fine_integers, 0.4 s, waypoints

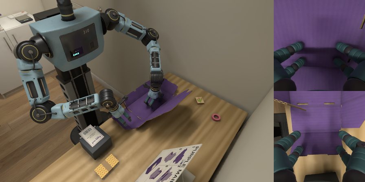R 400 -17 69, 5 32 -95, 100 -6 3, 75, tips 19 -45 131, 19 46 131, -19 46 131, -19 -45 131. L 432 233 7, 0 0 -100, 0 100 0, 60, tips 19 38 120, 19 -38 120, -19 -38 120, -19 38 120. Base. Camera 864 -390 865, -49 52 -70, 73 68 0
39981,-1747,6861,-21171,-20103,-3781,7467,1895,-4513,13105,1857,4573,13096,-1857,4575,13096,-1857,-4544,13081,43200,23257,654,39,-31409,8,5988,1863,3797,11999,1857,-3811,12002,-1857,-3778,11995,-1857,3816,11988,0,0,0

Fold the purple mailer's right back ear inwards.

47704,-1491,5344,-21898,-20369,-4862,7463,1896,-4536,13103,1857,4510,13107,-1857,4511,13107,-1857,-4549,13074,43080,23335,-356,-51,-31421,-32,5880,1763,3797,12098,1857,-3673,12109,-1857,-4176,12096,-1857,3753,12087,2,-5,-1
